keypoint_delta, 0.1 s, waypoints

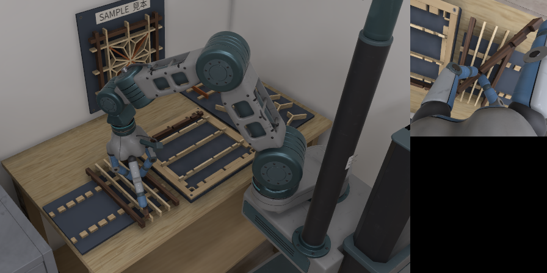R -148 873 880, 12 99 3, -95 12 -28, 7, tips 0 -15 156, 129 0 133, 0 11 158, -129 0 133. Base. Camera 1759, 3 64 77, 100 -5 0

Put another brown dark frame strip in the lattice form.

R596499547482504476494500496t500505498i500500501m500491496r500500501
